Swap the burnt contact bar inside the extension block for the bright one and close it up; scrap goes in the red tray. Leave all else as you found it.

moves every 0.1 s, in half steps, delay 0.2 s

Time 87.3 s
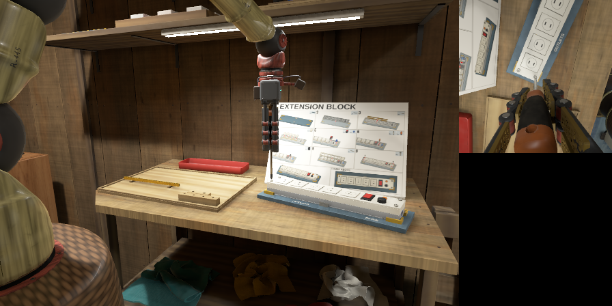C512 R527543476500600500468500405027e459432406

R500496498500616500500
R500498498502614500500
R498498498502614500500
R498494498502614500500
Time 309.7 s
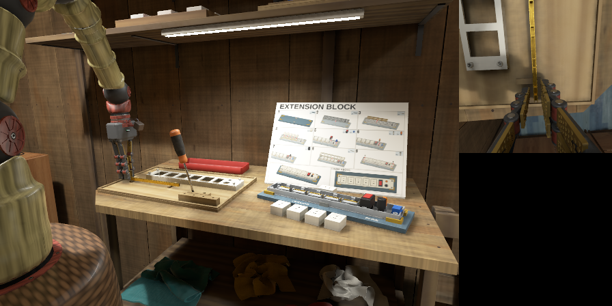C512 R408574517504600498457500410019e408442433

hold
hold
hold
hold
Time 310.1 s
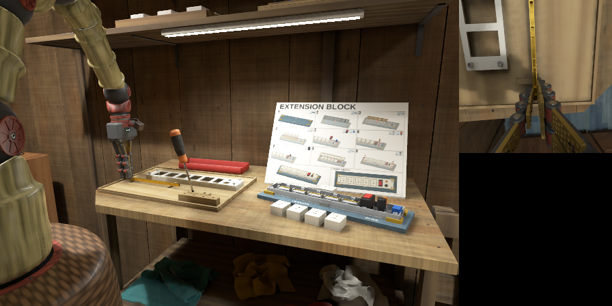C512 R408574517504600498457500410007e408442433

hold
hold
hold
hold
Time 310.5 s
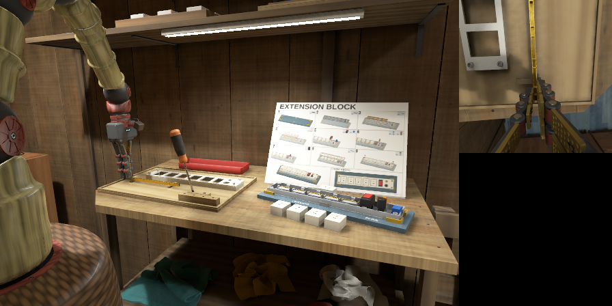C512 R408574517504600498457500410006e408442433

R501496496
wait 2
R501492496
R505470497
R511450496
R535452491500502500500
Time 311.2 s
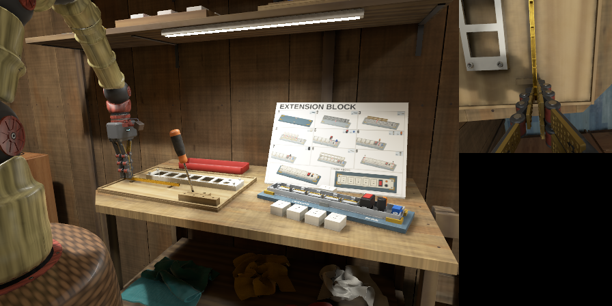C512 R408572517504600498457500410006e409441432

R562468487500504500500
R593476486500506500500
R614478482500506500500
R621478479500506500500
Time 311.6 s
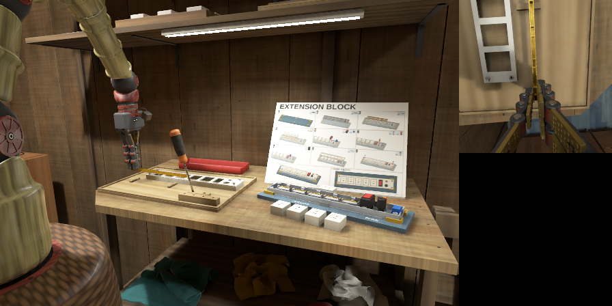C512 R421564515503600498455500411006e415436428

R620478477500506500500
R617482468500506498500
R615488460500506498500
R612492449500506498500
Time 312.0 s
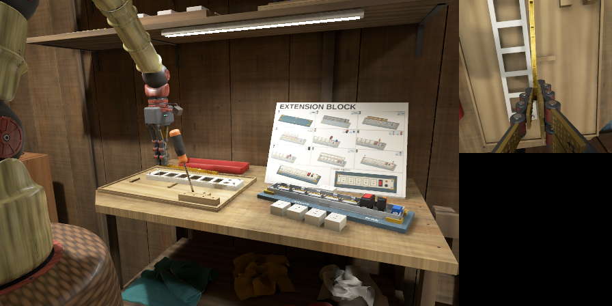C512 R447561510502600499451500413006e426434424

R611494444500506498500
R611496441500506500500
R611498441500506500500
R611496442500506498500
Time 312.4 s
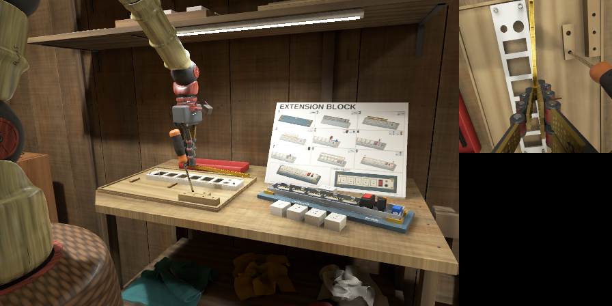C512 R471560499501600500447500415006e437433418

R609496442498506498500
R610496444498506498500
R614496449500506498500
R617496454500506500500
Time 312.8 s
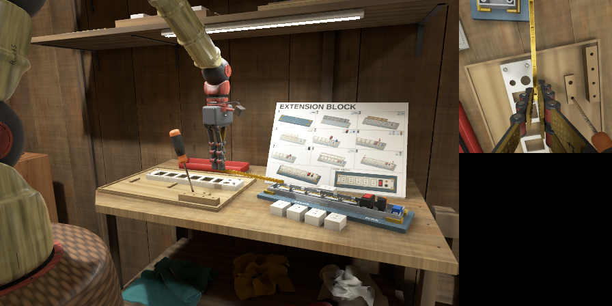C512 R496560487501600500443500418006e447433413

R616496456500508500500
R614496457
R609498460500506498500
R585504467
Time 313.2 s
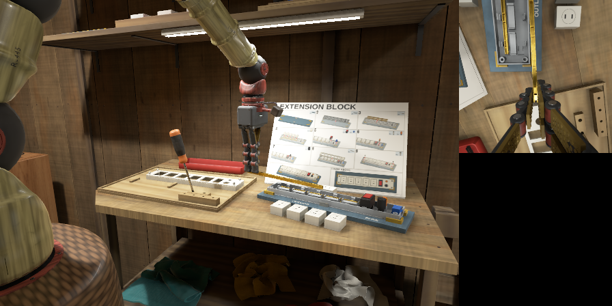C512 R518560479499600500440500420006e457436411

R558514478498504498500
R529524490
R509532496
R498522498
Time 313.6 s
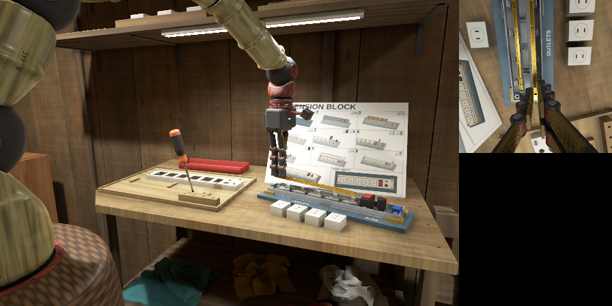C512 R535564473499600500437499422006e468442410

R498504500
hold
hold
hold
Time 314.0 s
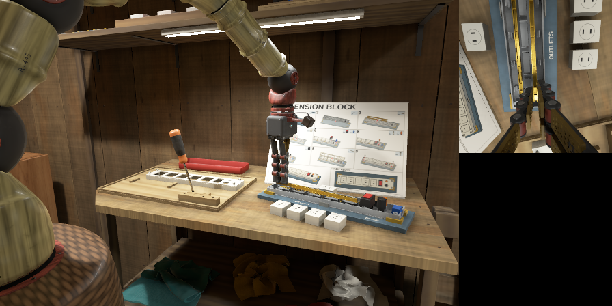C512 R535567473500600500437500422006e469443411

hold
hold
R498498500
hold
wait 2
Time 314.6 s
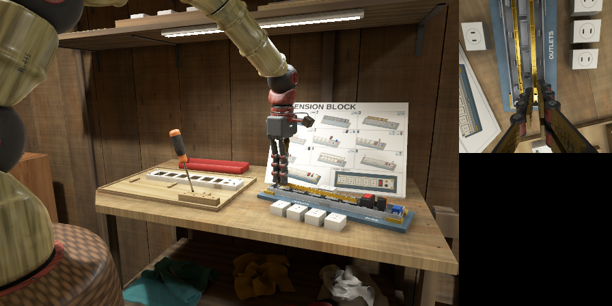C512 R535567473500600500437500422006e469444411

R498500498
R498506498
R498508498502498500500
R498508498
R498506498
R498506498
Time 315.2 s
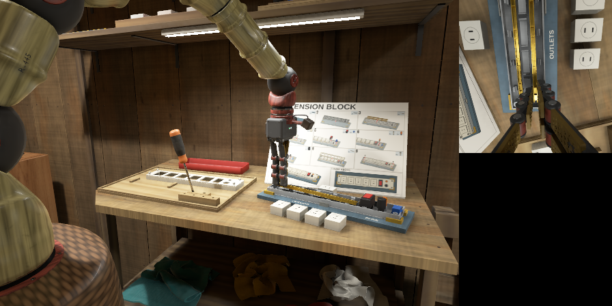C512 R535569473500600500438500422006e469444411

R498504498
R498504498
hold
hold
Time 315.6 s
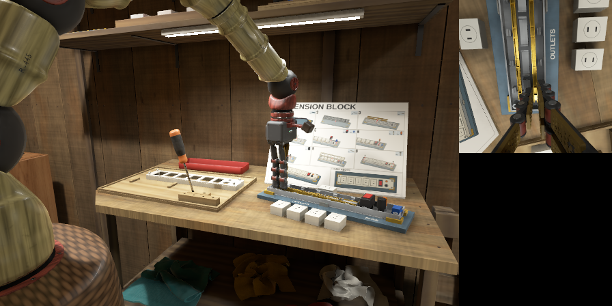C512 R535571473500600500438500422006e470445412

hold
R500498498500500500510
hold
hold
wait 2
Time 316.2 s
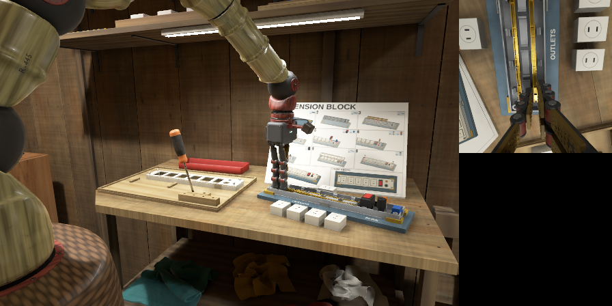C512 R535571473500600500438500422006e470445412

hold
hold
hold
hold
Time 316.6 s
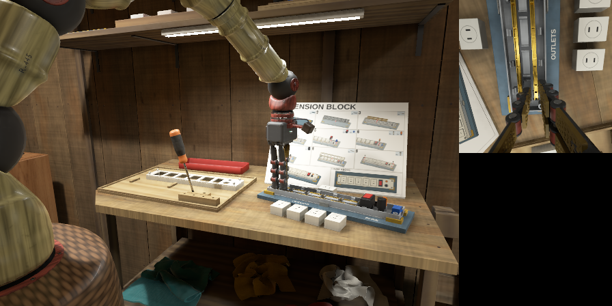C512 R535571473500600500438500422015e470445412

hold
R497480493
R495464487500500500540
R491464465500500498540
R489482440500500500540
R485496417500502500540
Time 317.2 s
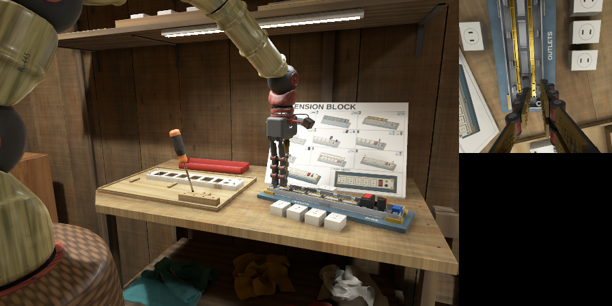C512 R534566470500600500438500422016e467441409

R484502406500502500540
R482510414500500500534
R486516433
R492512463
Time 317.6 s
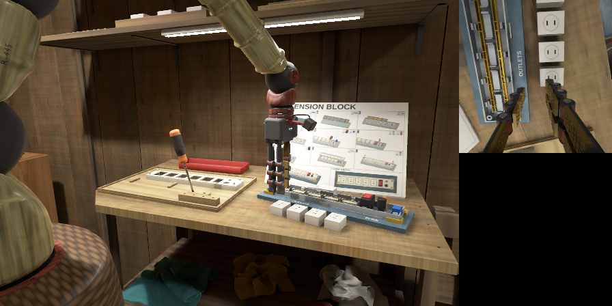C512 R531567452501600501437501422044e464435399

hold
hold
hold
hold
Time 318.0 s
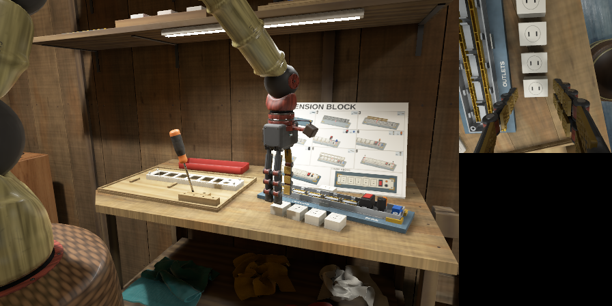C512 R530569447500600501438501422060e464434397

hold
R498522498498500500497
R498544498498502500460
R498536498498502502460
R500508500500500500460
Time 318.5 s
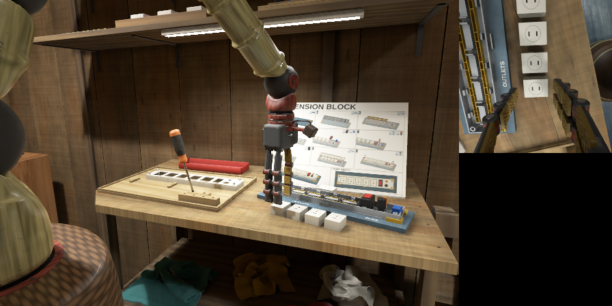C512 R530570447501600500437501422060e464435398

hold
R497494497500500498460
R498496498500500500460
R500498500500500500490
